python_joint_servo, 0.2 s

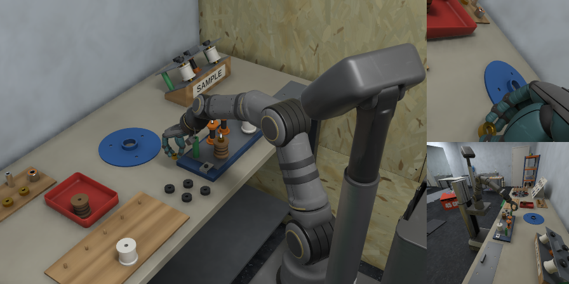R joints 27 23 8 95 26 31 -46, 562 -123 75, 0 0 -100, 99 12 0, 13, tips 13 26 104, 20 52 105, 5 51 105. Torso joints 479. Base. Camera -225 753 1012, 47 -64 -61, -81 -58 -2
arm.servo_j([0.477, 0.409, 0.145, 1.650, 0.454, 0.543, -0.809])
arm.gripper.move(0.013)
arm.move_thumb(0.013, 0.026, 0.104)
arm.move_index(0.020, 0.052, 0.105)
arm.move_middle(0.005, 0.051, 0.105)
torso.move(0.479)
base.move(0.000, 0.000, 0.000)

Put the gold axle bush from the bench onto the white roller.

arm.servo_j([0.499, 0.344, 0.046, 1.553, 0.395, 0.688, -0.666])
arm.gripper.move(0.000)
arm.move_thumb(0.014, 0.036, 0.101)
arm.move_index(0.019, 0.047, 0.104)
arm.move_middle(0.005, 0.047, 0.103)
